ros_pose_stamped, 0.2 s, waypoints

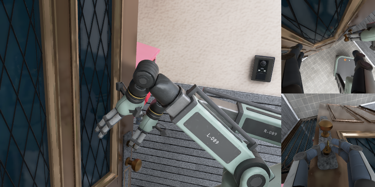R 458 331 1052, 27 30 -91, -61 79 8, 16, tips 0 -17 145, 12 16 146, -12 16 147. L 315 476 1232, 49 6 -87, 11 -99 -1, 126, tips 0 75 145, 12 -74 147, -12 -74 147. Camera -566 928 1746, 80 -47 -37, -49 -87 5
right_pose: {position: {x: 0.4579, y: 0.3312, z: 1.0524}, orientation: {x: -0.309, y: 0.928, z: 0.102, w: 0.179}}
right_gripper: {position: 0.0157}
right_thumb: {thumb_x: 0.0000, thumb_y: -0.0169, thumb_z: 0.1453}
right_index: {index_x: 0.0115, index_y: 0.0160, index_z: 0.1463}
right_middle: {middle_x: -0.0115, middle_y: 0.0158, middle_z: 0.1467}
left_pose: {position: {x: 0.3148, y: 0.4762, z: 1.2323}, orientation: {x: -0.966, y: -0.050, z: -0.252, w: 0.018}}
left_gripper: {position: 0.1261}
left_thumb: {thumb_x: 0.0000, thumb_y: 0.0751, thumb_z: 0.1454}
left_index: {index_x: 0.0115, index_y: -0.0741, index_z: 0.1465}
left_middle: {middle_x: -0.0115, middle_y: -0.0741, middle_z: 0.1465}

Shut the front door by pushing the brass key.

right_pose: {position: {x: 0.4422, y: 0.3247, z: 1.0486}, orientation: {x: -0.295, y: 0.934, z: 0.090, w: 0.181}}
right_gripper: {position: 0.0160}
right_thumb: {thumb_x: 0.0000, thumb_y: -0.0160, thumb_z: 0.1451}
right_index: {index_x: 0.0115, index_y: 0.0155, index_z: 0.1456}
right_middle: {middle_x: -0.0115, middle_y: 0.0164, middle_z: 0.1461}
left_pose: {position: {x: 0.3147, y: 0.4762, z: 1.2323}, orientation: {x: -0.966, y: -0.050, z: -0.252, w: 0.018}}
